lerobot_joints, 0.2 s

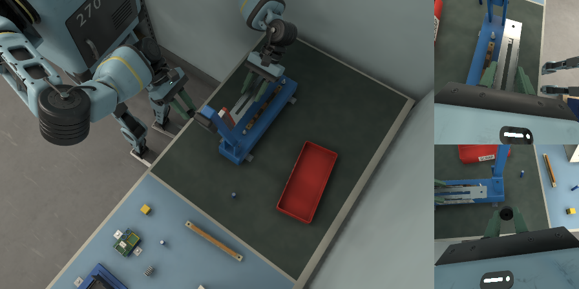R joints 104 20 -120 124 -142 88 -70, 428 -97 176, 69 -12 -71, 2 -98 18, 26. L joints 61 22 -51 65 -90 75 -70, 541 84 116, -5 -69 -72, -100 8 -1, 42. Torso joints 511. Base. Camera 778 -431 1055, -23 30 -92, 84 53 -4
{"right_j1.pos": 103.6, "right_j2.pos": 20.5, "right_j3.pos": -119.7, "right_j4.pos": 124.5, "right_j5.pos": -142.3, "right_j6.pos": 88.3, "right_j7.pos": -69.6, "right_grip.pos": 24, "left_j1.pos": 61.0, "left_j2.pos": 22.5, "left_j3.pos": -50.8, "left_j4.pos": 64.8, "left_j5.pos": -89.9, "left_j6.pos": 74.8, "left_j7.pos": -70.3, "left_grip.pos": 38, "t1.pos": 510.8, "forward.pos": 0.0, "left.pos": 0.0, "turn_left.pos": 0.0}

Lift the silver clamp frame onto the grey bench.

{"right_j1.pos": 103.5, "right_j2.pos": 20.5, "right_j3.pos": -119.8, "right_j4.pos": 124.4, "right_j5.pos": -142.3, "right_j6.pos": 88.2, "right_j7.pos": -69.6, "right_grip.pos": 0, "left_j1.pos": 55.0, "left_j2.pos": 26.3, "left_j3.pos": -51.0, "left_j4.pos": 76.8, "left_j5.pos": -91.9, "left_j6.pos": 71.8, "left_j7.pos": -64.8, "left_grip.pos": 29, "t1.pos": 511.0, "forward.pos": 0.0, "left.pos": 0.0, "turn_left.pos": 0.0}
